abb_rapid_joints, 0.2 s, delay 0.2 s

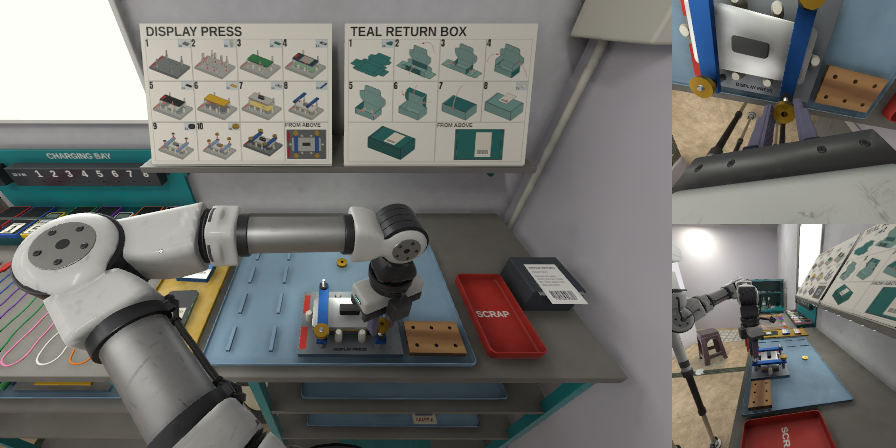R joints -56 107 80 138 72 85 -107, 541 -85 101, 0 0 -100, 42 -91 0, 27. Torso joints 640. Base. Head 0 38. Camera 256 0 564, 79 0 -62, 0 -100 0
MoveAbsJ [-56.2,106.5,79.8,138.0,71.7,84.6,-107.2], vmax, fine, tool0;
g_MoveTo 27.2;
Set_torso [639.6];
Set_base [0.0,0.0,0.0];
Set_head [0.0,38.1];

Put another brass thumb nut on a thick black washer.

MoveAbsJ [-55.4,106.1,81.4,137.5,72.6,84.1,-107.1], vmax, fine, tool0;
g_MoveTo 18.2;
Set_base [-0.1,0.1,0.0];
